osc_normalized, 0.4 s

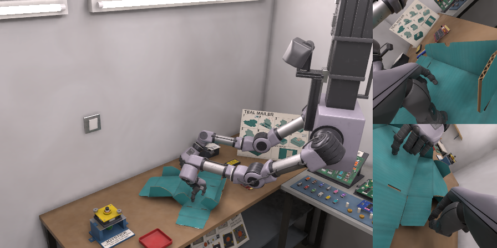R 711 -160 41, 31 -8 -95, 40 91 5, 0, tips 14 39 124, 21 49 125, 5 44 69, -12 41 61, -27 38 55. L 590 29 18, 13 -7 -99, 33 94 -2, 41, tips 15 -8 124, 24 -85 125, 5 -43 74, -11 -40 66, -27 -38 59. Base. Camera 227 1564 1119, 25 -88 -40, -96 -28 2

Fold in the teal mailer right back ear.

[-0.167, -0.002, 0.021, -0.005, 0.004, 0.254, 1.00, 0.000, 0.000, 0.000, 0.000, 0.000, 0.000, 0.000, 0.000, 0.000, 0.000, 0.000, 0.000, 0.000, 0.000, 0.000, -0.016, 0.000, -0.046, 0.000, 0.000, 0.000, 0.15, -0.001, -0.003, 0.006, 0.000, 0.000, 0.000, 0.000, 0.000, 0.000, 0.000, 0.000, 0.000, 0.000, 0.000, 0.000, 0.000, 0.000, 0.000]
